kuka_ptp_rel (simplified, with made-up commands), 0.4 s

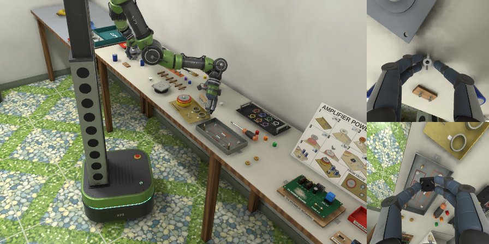R joints 5 17 67 -35 -103 -63, 517 -321 131, 0 0 -100, 57 82 0, 24, tips 0 -21 146, 12 20 146, -12 20 146. L joints 84 18 44 35 -84 53, 183 619 19, 0 0 -100, 85 -53 0, 22, tips 0 20 146, 12 -19 147, -12 -19 147. Torso joints 839. Base. Camera 46 -1742 1101, 18 79 -58, 98 -20 4

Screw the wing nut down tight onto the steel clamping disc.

R: PTP_REL {A1 -0.06, A2 -0.01, A3 0.03, A4 -0.01, A5 -0.06, A6 0.04}
R: GRIP(9.3)
L: PTP_REL {A1 0.01, A2 0.22, A3 -0.44, A4 0.01, A5 0.16, A6 -0.12}
L: GRIP(7.7)
L: SET_thumb({thumb_x 0.0, thumb_y -5.7, thumb_z 0.0})
L: SET_index({index_x 0.0, index_y 5.9, index_z 0.0})
L: SET_middle({middle_x 0.0, middle_y 5.9, middle_z 0.0})
